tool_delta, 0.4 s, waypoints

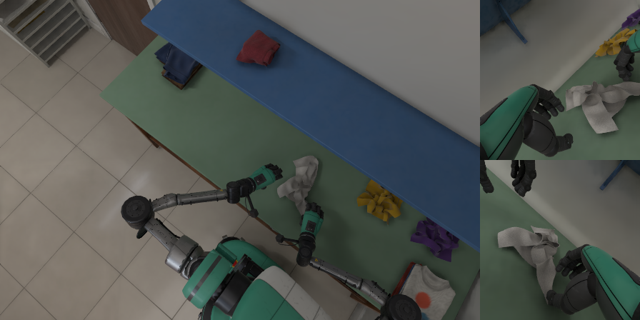R 278 1194 106, 14 91 40, 34 -42 84, 36, tips 18 24 124, 21 74 125, 4 74 125, -13 74 121, -28 77 109. L 134 1129 232, 37 91 20, -78 42 -46, 40, tips 15 -19 124, 21 -75 125, 4 -74 125, -13 -75 122, -27 -77 109. Base. Camera 1219, 0 96 27, 100 0 0

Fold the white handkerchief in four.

R475492501500500497511t493488500m500500500l500500500 L500500500500500500500t500500500m500499499r500500500l499501500 B500500500
